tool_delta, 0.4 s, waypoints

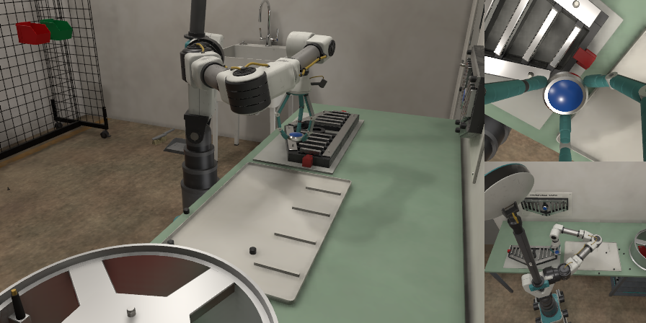R 176 504 1337, 0 100 0, -33 -1 -94, 53, tips 0 -32 199, 28 16 199, -29 17 199. Base. Camera 611, 0 41 91, 100 0 0

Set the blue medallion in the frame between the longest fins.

R514346499501500501485t500510498i486493497m513492497 B500500500
